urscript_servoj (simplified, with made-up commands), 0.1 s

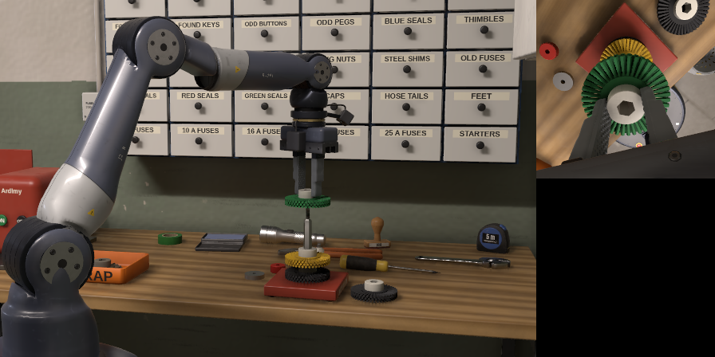R joints 28 34 57 0 89 -8, 517 -239 201, 0 0 -100, -34 -94 0, 32. Torso joints 448. Camera -778 -781 406, 89 43 -13, 44 -90 0
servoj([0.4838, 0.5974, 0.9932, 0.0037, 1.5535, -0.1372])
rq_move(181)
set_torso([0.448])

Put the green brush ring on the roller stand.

servoj([0.4831, 0.6016, 1.0003, 0.0034, 1.5429, -0.1452])
rq_move(255)
